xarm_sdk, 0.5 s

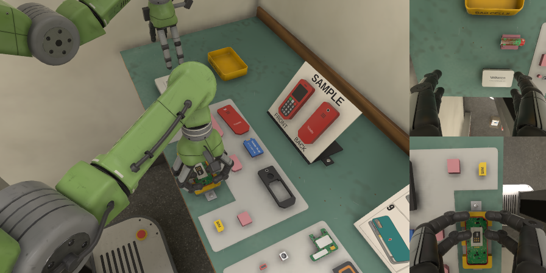R 357 -53 32, 0 -20 -98, -100 0 0, 23, tips 18 -20 129, 18 19 129, -18 18 129, -18 -18 129. L 418 365 105, 0 0 -100, 0 -100 0, 126, tips 18 74 147, 18 -74 147, -18 -74 147, -18 74 147. Base. Camera 234 -349 605, 24 57 -79, 91 -41 -1
right.set_servo_cartesian([357.1, -52.8, 31.6, -180.0, -11.7, -89.7])
right.set_gripper_position(157)
right.move_thumb(18.4, -19.8, 129.3)
right.move_index(18.4, 19.5, 128.8)
right.move_middle(-18.4, 18.4, 129.2)
right.move_ring(-18.4, -18.4, 129.2)
left.set_servo_cartesian([418.4, 365.1, 105.1, 179.9, 0.1, 0.0])
left.set_gripper_position(850)
left.move_thumb(18.4, 74.0, 146.6)
left.move_index(18.4, -74.1, 146.5)
left.move_middle(-18.4, -74.1, 146.5)
left.move_ring(-18.4, 74.1, 146.5)
base.move(0.0, 0.0, 0.0)

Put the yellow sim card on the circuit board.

right.set_servo_cartesian([347.7, -152.8, 27.6, -180.0, -11.9, -89.7])
right.set_gripper_position(111)
right.move_thumb(18.4, -16.8, 129.8)
right.move_index(18.4, 15.4, 129.7)
right.move_middle(-18.4, 15.0, 129.9)
right.move_ring(-18.4, -14.8, 130.0)
left.set_servo_cartesian([418.1, 364.4, 105.6, 179.9, 0.1, 0.0])
base.move(-0.1, -0.1, 0.0)
